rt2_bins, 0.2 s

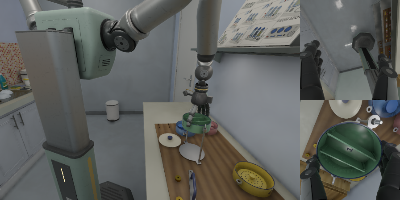R 162 -571 1041, 0 -1 -100, 90 -43 0, 126, tips 0 -79 143, 23 70 145, 0 75 145, -23 70 145. L 429 361 1371, 0 0 -100, 0 -100 0, 126, tips 0 76 145, 23 -74 147, 0 -74 147, -23 -74 147. Base. Camera -500 -547 1367, 88 31 -35, 34 -94 2

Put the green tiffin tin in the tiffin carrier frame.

0 128 128 96 128 128 128 10 128 128 128 128 128 128 128 128 128 128 128 128 128 128 128 128 128 128 0 128 128 128 128 128 128 128 128 128 128 128 128 128 128 128
